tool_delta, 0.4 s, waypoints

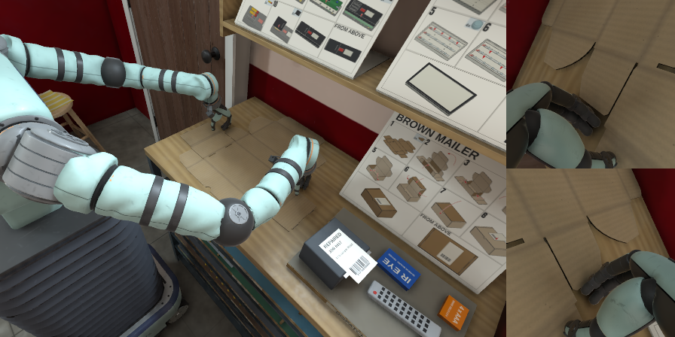R 196 668 559, -2 96 -26, 52 24 82, 30, tips 13 18 105, 18 61 105, 3 60 106. L -82 668 842, -26 96 -1, -83 -23 -50, 29, tips 13 -18 104, 18 -60 105, 4 -60 105. Base. Camera 1536, 5 72 69, 100 -7 0

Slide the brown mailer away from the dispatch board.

R508488506502499499501t500500500i501504501m500500499 L508513505498499501502t500501500i501496501m500500500 B500500500
